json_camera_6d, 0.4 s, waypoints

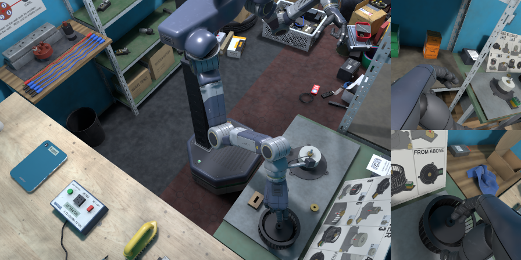R 297 263 1041, 24 52 82, -12 85 -51, 55, tips 16 12 124, 24 81 126, 7 82 125, -10 41 65, -21 39 59. L 569 -387 1296, -44 89 15, -79 -46 40, 80, tips 15 1 125, 24 -94 125, 6 -94 125, -10 -40 66, -21 -39 59. Base. Camera 2060, -10 -56 -82
{"right": {"position": [0.297, 0.263, 1.041], "rotation": [0.964, -0.025, -0.264, -0.118, 0.852, -0.510], "gripper": 0.055, "thumb": [0.016, 0.012, 0.124], "index": [0.024, 0.081, 0.126], "middle": [0.007, 0.082, 0.125], "ring": [-0.010, 0.041, 0.065], "little": [-0.021, 0.039, 0.059]}, "left": {"position": [0.569, -0.387, 1.296], "rotation": [-0.426, -0.062, -0.903, -0.791, -0.460, 0.405], "gripper": 0.080, "thumb": [0.015, 0.001, 0.125], "index": [0.024, -0.094, 0.125], "middle": [0.006, -0.094, 0.125], "ring": [-0.010, -0.040, 0.066], "little": [-0.021, -0.039, 0.059]}, "base": [0.000, 0.000, 0.000]}

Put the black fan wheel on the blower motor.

{"right": {"position": [0.290, 0.308, 1.028], "rotation": [0.945, 0.159, -0.287, -0.292, 0.806, -0.514], "gripper": 0.055, "thumb": [0.015, 0.012, 0.124], "index": [0.024, 0.081, 0.126], "middle": [0.007, 0.082, 0.125], "ring": [-0.010, 0.041, 0.065], "little": [-0.021, 0.039, 0.059]}, "left": {"position": [0.568, -0.387, 1.296], "rotation": [-0.426, -0.063, -0.903, -0.790, -0.460, 0.405], "gripper": 0.080, "thumb": [0.015, 0.001, 0.124], "index": [0.024, -0.094, 0.126], "middle": [0.006, -0.095, 0.125], "ring": [-0.010, -0.040, 0.066], "little": [-0.021, -0.039, 0.059]}, "base": [0.000, 0.000, 0.000]}
